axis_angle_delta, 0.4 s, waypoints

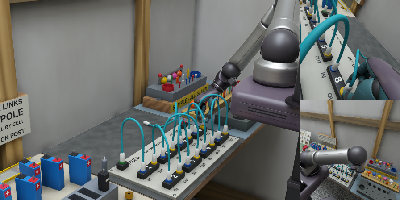R 381 -187 68, -11 18 -98, 75 66 4, 4, tips 13 32 124, 16 58 126, 7 44 65, -10 42 58, -22 41 53. Base. Camera -260 1218 714, 51 -79 -35, -83 -55 3

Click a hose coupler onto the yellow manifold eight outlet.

position: 0.1 -0.2 0.0; rotation: -0.66 -0.75 -0.03 12.4; gripper: 0.0; thumb: 0.3 1.5 -0.4; index: 0.3 -1.4 -0.5; middle: 0.0 0.1 -0.2; ring: 0.0 0.1 -0.2; little: 0.1 0.1 -0.2
base: 0.0 0.0 0.0
